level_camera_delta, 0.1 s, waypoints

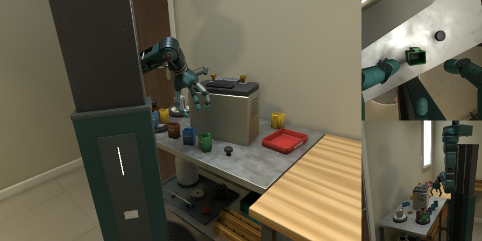R 35 301 881, 30 94 -18, -16 -14 -98, 72, tips 0 -44 153, 38 22 152, -38 22 153. Base. Camera 470, -3 36 93, 100 9 0

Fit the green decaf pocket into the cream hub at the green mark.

R509548488494498499501t500500500i500500500m500500500 B500500500
